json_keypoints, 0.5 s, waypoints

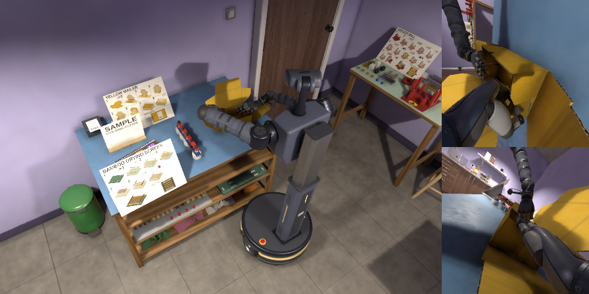R 570 -82 835, -1 52 -86, 13 85 51, 30, tips 57 104 73, 27 144 97, 4 154 102, -18 145 97, -40 123 85. L 632 127 862, 61 0 -80, 28 94 21, 0, tips 21 -36 106, 19 -51 107, 7 -46 62, -10 -43 56, -22 -42 51. Base. Camera -803 984 2397, 58 -35 -74, -52 -85 0
{"right": {"points": [571.3, -143.7, 937.5, 567.1, -102.9, 822.0, 573.5, -60.7, 847.4], "thumb": [57.2, 104.2, 72.8], "index": [26.6, 144.0, 96.7], "middle": [4.4, 153.7, 101.5], "ring": [-17.9, 144.8, 96.9], "little": [-39.9, 123.2, 84.9]}, "left": {"points": [558.9, 126.8, 957.0, 634.3, 136.2, 863.6, 628.8, 117.4, 859.4], "thumb": [21.5, -35.9, 106.1], "index": [19.3, -50.7, 107.5], "middle": [6.7, -45.5, 62.2], "ring": [-9.9, -42.9, 56.1], "little": [-21.9, -42.2, 50.8]}, "base": [0.0, 0.0, 0.000]}

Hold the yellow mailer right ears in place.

{"right": {"points": [573.0, -142.8, 921.1, 558.3, -104.1, 805.5, 567.4, -59.5, 831.0], "thumb": [55.2, 102.6, 76.6], "index": [27.4, 145.7, 94.0], "middle": [4.8, 153.3, 101.6], "ring": [-17.9, 145.1, 96.6], "little": [-40.3, 122.9, 85.0]}, "left": {"points": [559.2, 126.3, 948.5, 633.7, 135.5, 854.4, 628.0, 116.8, 850.2], "thumb": [20.2, -54.1, 95.3], "index": [23.1, -34.7, 95.9], "middle": [6.7, -45.5, 62.7], "ring": [-10.0, -43.2, 56.0], "little": [-21.2, -41.4, 51.4]}}
